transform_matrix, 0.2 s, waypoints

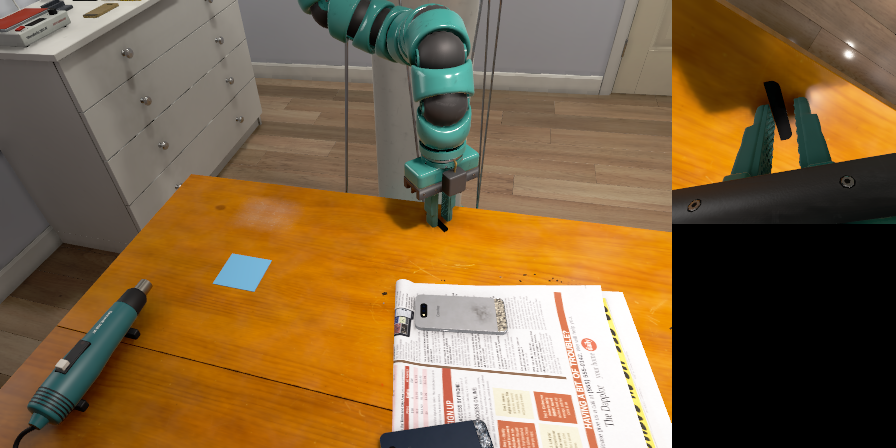R 527 149 762, -1 1 -100, -68 73 1, 19. Camera 1166 227 1316, -69 -29 -66, -31 95 -10
matrix: -0.729 -0.684 -0.008 0.527 -0.684 0.729 0.010 0.149 -0.001 0.012 -1.000 0.762; gripper: 0.019

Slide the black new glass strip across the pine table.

matrix: -0.846 -0.533 -0.009 0.509 -0.533 0.846 0.012 0.171 0.001 0.014 -1.000 0.758
